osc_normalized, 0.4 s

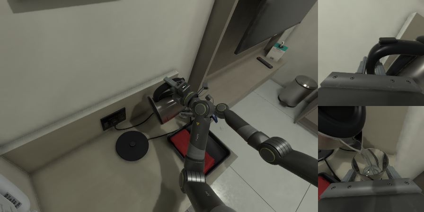R 736 142 787, 43 79 -43, 88 -48 0, 78. L 694 294 1033, 82 57 -8, 11 -30 -95, 23. Camera 148 446 1531, 63 -15 -76, -10 -99 11

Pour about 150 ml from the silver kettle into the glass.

[0.000, 0.000, 0.000, 0.000, 0.000, 0.000, -0.35, 0.002, -0.012, 0.008, 0.022, 0.006, 0.002, 1.00]
